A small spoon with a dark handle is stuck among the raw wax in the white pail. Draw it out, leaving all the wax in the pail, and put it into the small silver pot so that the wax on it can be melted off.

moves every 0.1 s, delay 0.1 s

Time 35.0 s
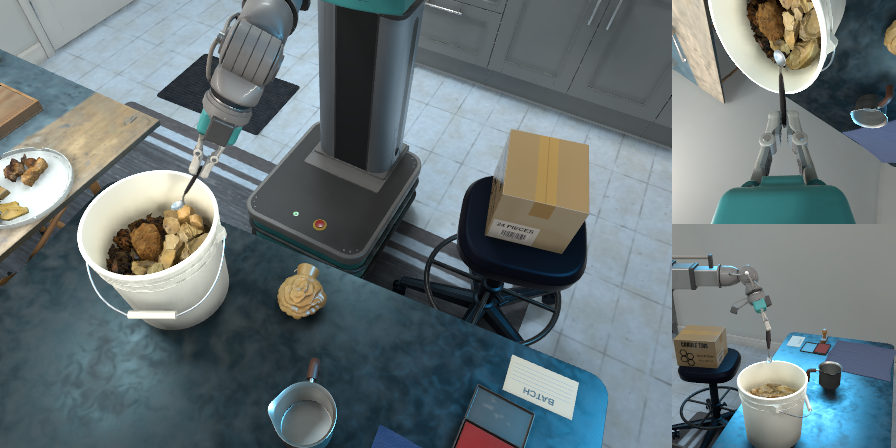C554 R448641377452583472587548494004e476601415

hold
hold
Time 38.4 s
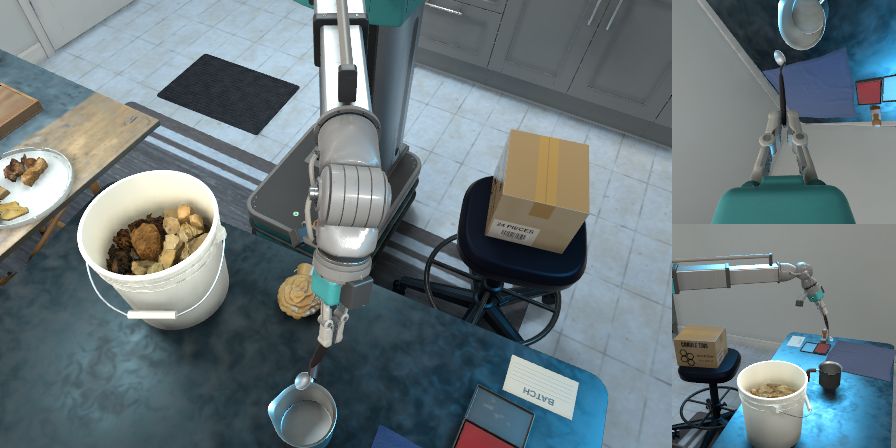C554 R498654313488589456578536551004e504613360

R500531501499500500500e498522499
R500531500e499522499
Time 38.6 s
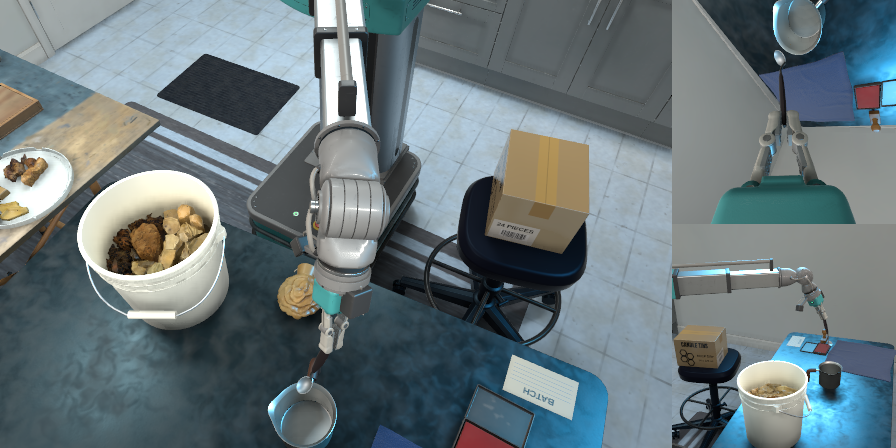C554 R498659314488589457578535551004e504618360

R500531500e499522499
R500530500e499522500
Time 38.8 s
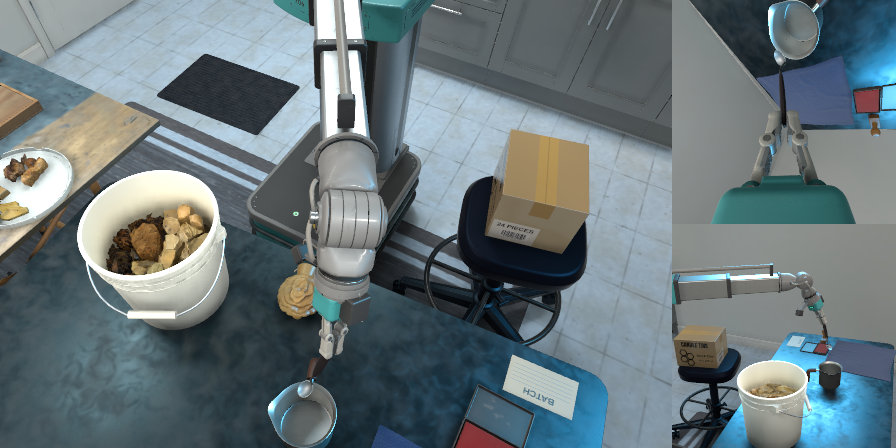C554 R498664313488590457578535551004e504623360

R500530500e500522500
R500532500e499522499
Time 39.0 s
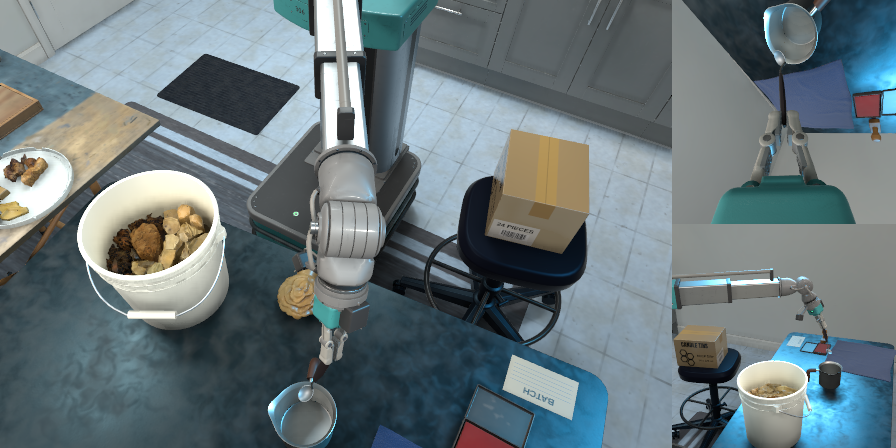C554 R498669313488589457578535551004e504628360

R500532500e499522499
R500531500e499522500
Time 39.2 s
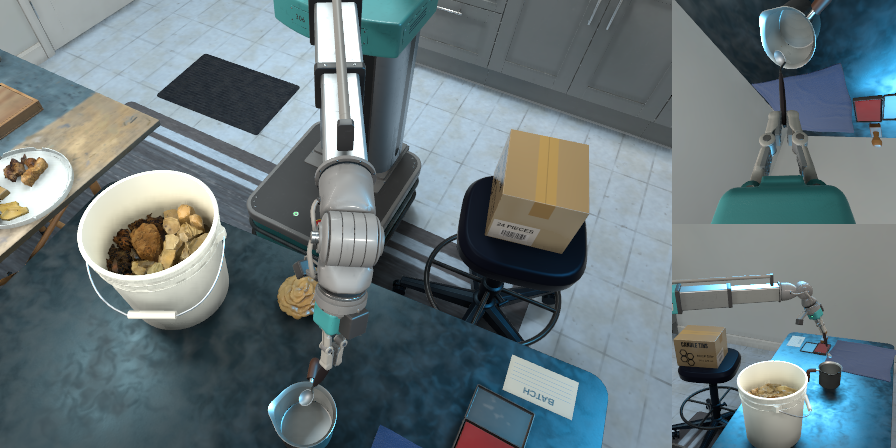C554 R498674313489590457578535552004e504633359

R500530500e500522500
R500531500e500522500
